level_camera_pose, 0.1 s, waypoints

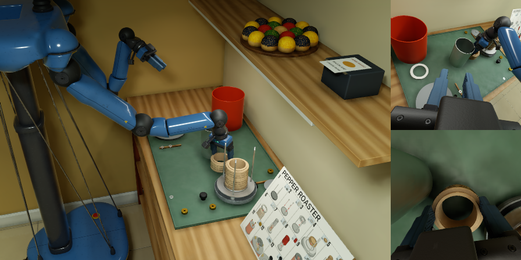R 134 1078 1437, 13 98 17, 79 0 -61, 78. L -153 782 1734, 75 55 -38, -37 -13 -92, 28. Base. Camera 1156, 1 55 84, 100 -1 0
R534770609513598517579500439078 L462695684575555462463487408028 B500500500

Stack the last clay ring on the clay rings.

R535761607512598517580501439071 L462695683574555462463487408028
